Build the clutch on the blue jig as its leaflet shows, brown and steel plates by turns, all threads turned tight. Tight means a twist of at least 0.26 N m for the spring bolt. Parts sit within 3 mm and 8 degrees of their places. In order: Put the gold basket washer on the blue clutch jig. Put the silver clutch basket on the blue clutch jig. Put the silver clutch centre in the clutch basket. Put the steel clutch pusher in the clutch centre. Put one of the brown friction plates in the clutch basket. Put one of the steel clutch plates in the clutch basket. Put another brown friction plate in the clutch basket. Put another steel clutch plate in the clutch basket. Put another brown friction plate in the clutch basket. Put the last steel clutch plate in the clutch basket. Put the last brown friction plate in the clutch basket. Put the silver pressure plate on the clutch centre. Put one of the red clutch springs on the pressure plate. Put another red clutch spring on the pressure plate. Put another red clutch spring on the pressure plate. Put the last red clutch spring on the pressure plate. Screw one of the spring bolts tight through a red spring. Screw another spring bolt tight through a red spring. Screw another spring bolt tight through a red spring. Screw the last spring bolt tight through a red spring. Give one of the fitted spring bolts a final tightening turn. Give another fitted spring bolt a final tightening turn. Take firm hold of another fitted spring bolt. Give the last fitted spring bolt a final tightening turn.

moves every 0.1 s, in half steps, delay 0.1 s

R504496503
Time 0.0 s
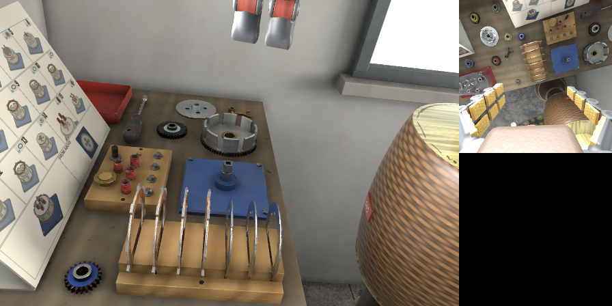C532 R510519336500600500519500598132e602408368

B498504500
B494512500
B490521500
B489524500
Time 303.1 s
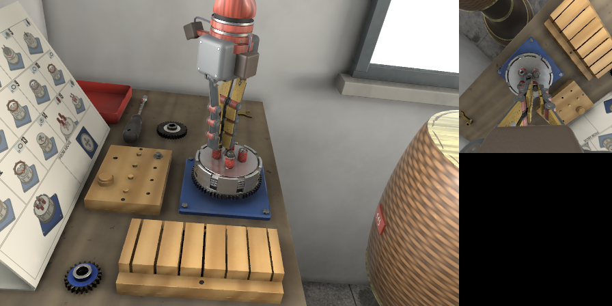C532 R502580385499600500438499422009e568428375

R504496501
hold
hold
R504496503500508500500
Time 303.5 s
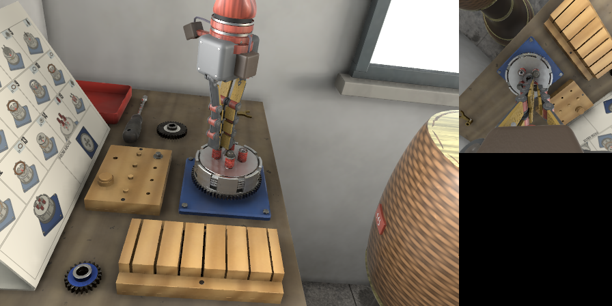C532 R502580385499600500438499422006e568428375

R502496502500548500500
R502498502498592500500
R502498502498616500500
R504498503500622500500
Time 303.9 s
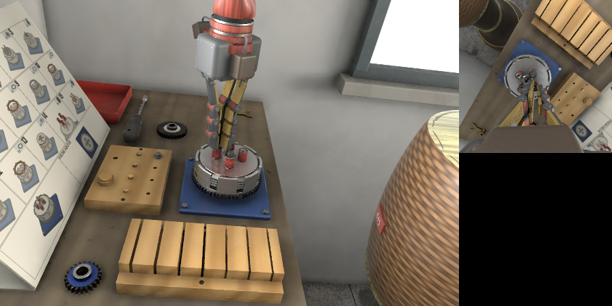C532 R502580385499600500416499445006e568428375

R504498503500624500500
R504498503500624500500
R504498503500622500500
R504498503498622500500
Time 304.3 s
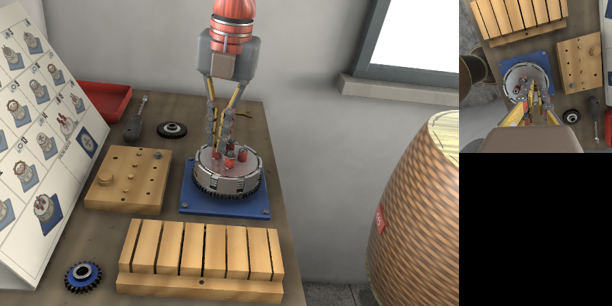C532 R502580385499600501408499539006e568428375

R504498503498624500500
R504498503500624500500
R506498501500622500500
R506498501500622500500
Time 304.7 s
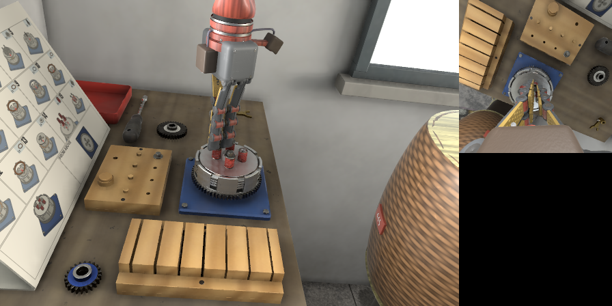C532 R502580386500600501460499592006e567428375

R506498501500624500500
R506498501500624500500
R506498501500622500500
R504498501500622500500
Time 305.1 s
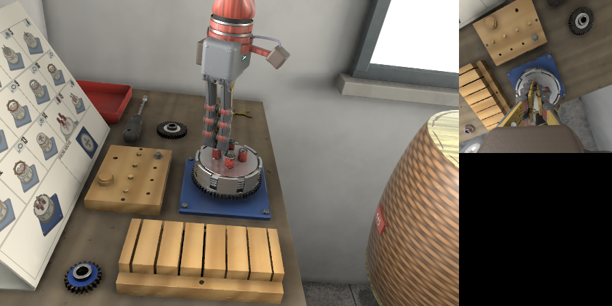C532 R502580386500600501544499590006e567428375

R504498501500624500500
R504498499500624500500
R504498499500622500500
R504498499500620500500
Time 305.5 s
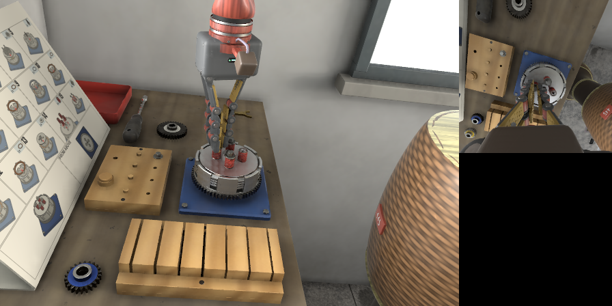C532 R503580385501600500597499524006e567429375

R506506499500604500500
R510516500500586500500
R513524498500574500500
R514530499500572500500
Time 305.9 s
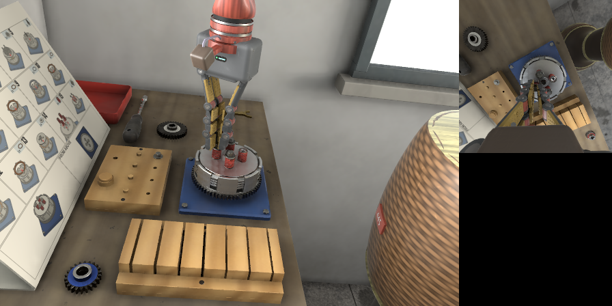C532 R503580385500600500585500447006e567429375

R514532499498570498500
R514532499499570496500
R514530499499570496500
R514530499499566496500
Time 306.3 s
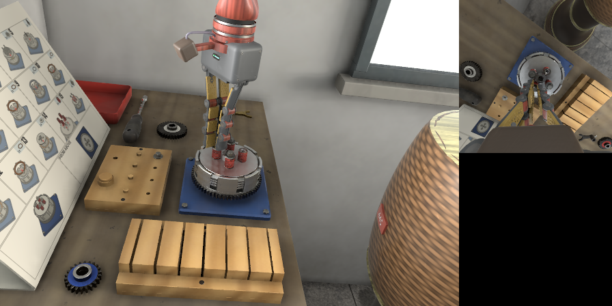C532 R503581385499600500550501414006e567429375

R514530499498544498500
R514530499498520498500
hold
hold
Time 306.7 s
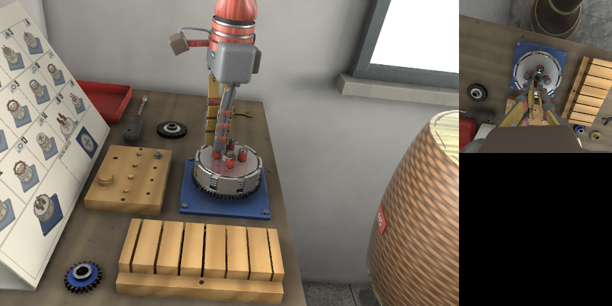C532 R502581385499600500528501404007e567429375

R510512500
R504498501498502498510
R504494501498500498509
hold
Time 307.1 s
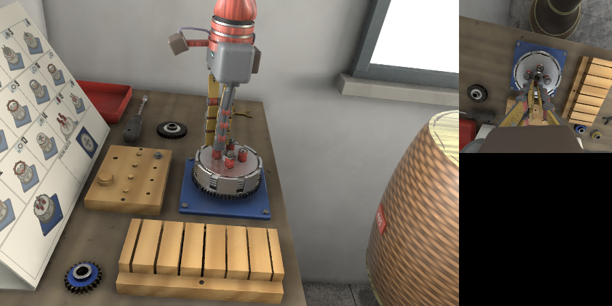C532 R502581385500600500527500404007e567429375

hold
hold
hold
hold
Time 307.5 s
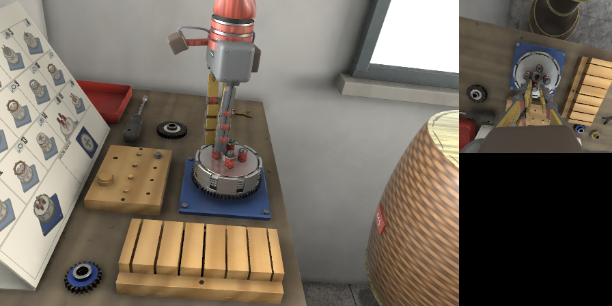C532 R503580385500600500527500404016e568428375

hold
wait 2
R500498500
hold
hold
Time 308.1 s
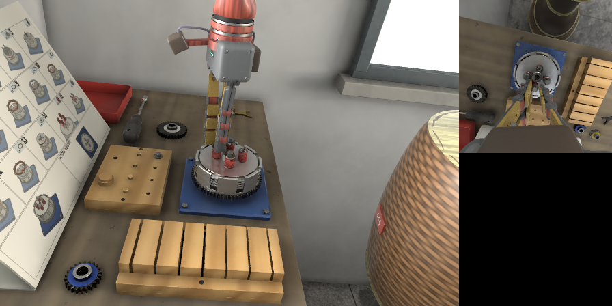C532 R503580385500600500527500404016e568428375

hold
R504486501
R502474502500496500500
R497470504500474500500
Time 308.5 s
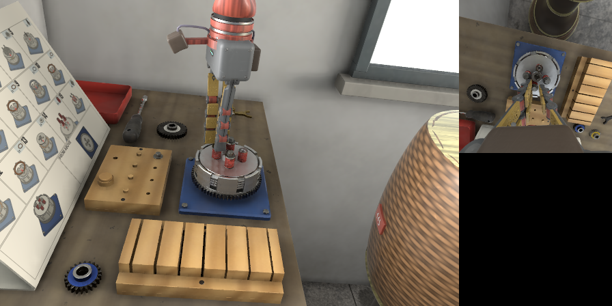C532 R502579385500600500527500404016e568428374

R493476507500448500500
R488484508500420500500
R484488509500402500500
R482492509500392500500
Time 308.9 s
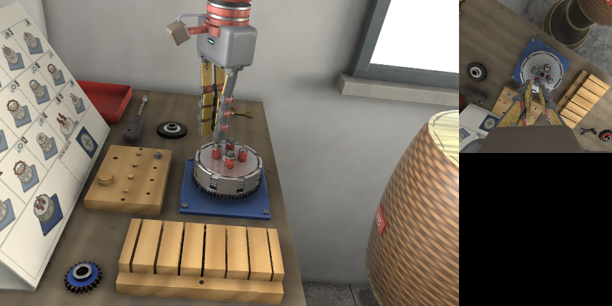C532 R500575386500600500564500423016e569427374

R482494509500390500500
R482496509500390500500
R484498511500390500500
R484498511500390500500
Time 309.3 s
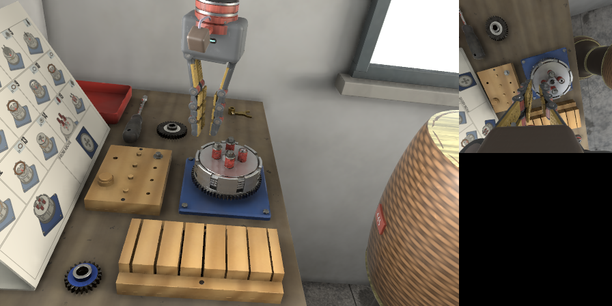C532 R495575388500600500600500500016e566428375

R484498511500390500500
R484498509500390500500
R482496509500390500500
R482496509500392500500
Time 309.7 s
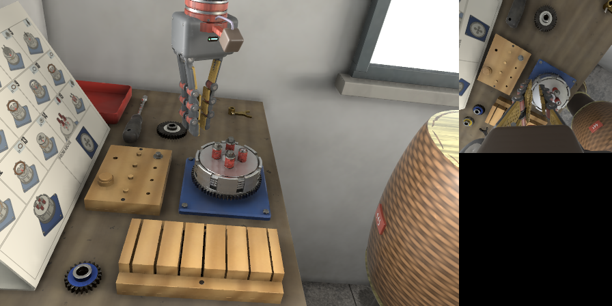C532 R492575389500600500578499563016e565429376

R482496511500392500500
R482496511500390500500
R482496511500390500500
R484498509500390500500
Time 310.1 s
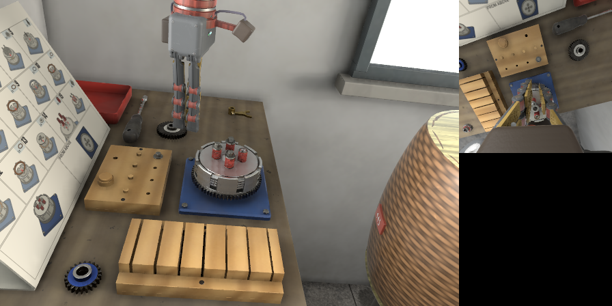C532 R487575391501600501502499600016e561431377

R484498511500390500500
R484500511500390502500
R484504509500390502500
R482512509500390500500
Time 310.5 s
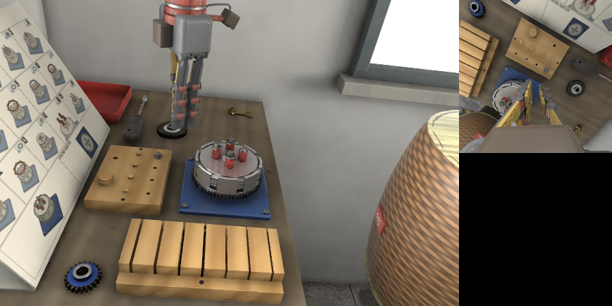C532 R484575393500600500439500579016e560432378

R482520509500390500500
R482528509500390500500
R482530509500390502500
R482530509500390502500
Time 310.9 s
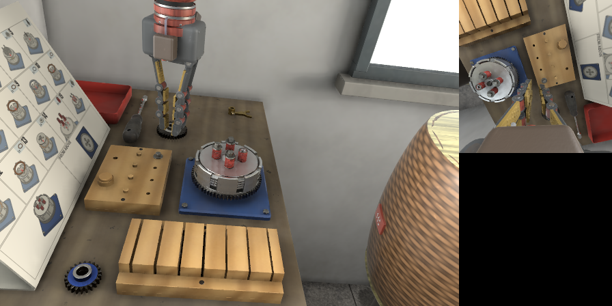C532 R479581395500600500400500503016e554438380

R484528509500392502500
R486526510500396500500
R486524510500404500500
R488522508500420502500
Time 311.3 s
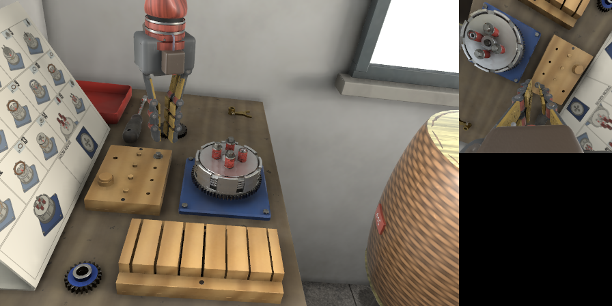C532 R476587396500600500423500436016e549443381

R491518506500436502500
R495512505500454502500
R497506504500470500500
R500500502500486500500
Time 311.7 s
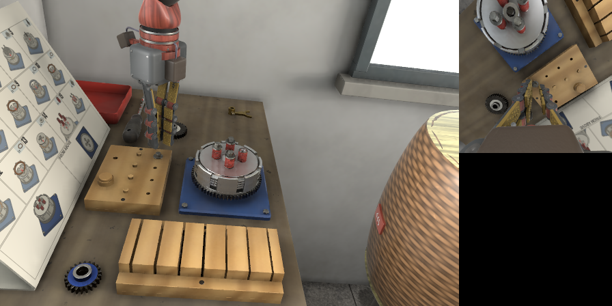C532 R474591397500600499451499413016e546446382

hold
Re490500500
hold
hold
